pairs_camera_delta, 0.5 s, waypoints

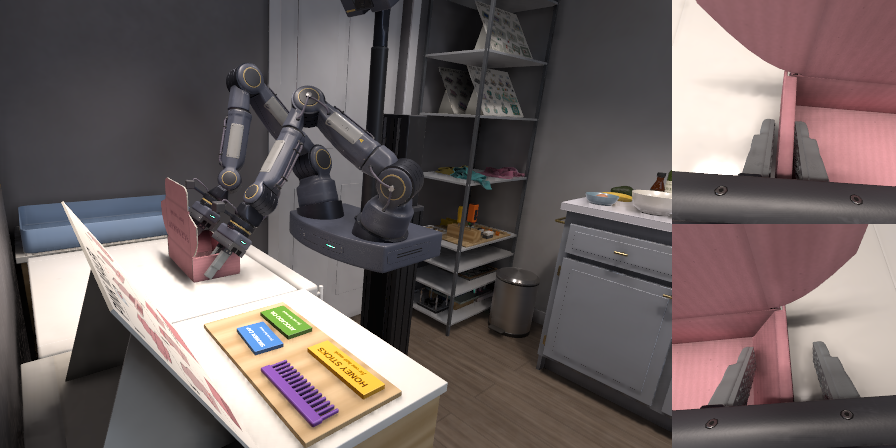R -442 51 1164, -57 80 -18, -59 -24 77, 51. L -319 118 1008, -56 81 -17, -60 -25 76, 16. Base. Camera 1271, 5 -96 -27

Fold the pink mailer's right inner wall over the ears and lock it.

R: position x=-1 y=+0 z=+0 rotation rx=+0.1 ry=+0.0 rz=+0.1 grip=-36 | L: position x=-1 y=+3 z=+2 rotation rx=-0.5 ry=-0.1 rz=+0.4 grip=+1 | base forward=+0 left=+0 turn_left=+0.0
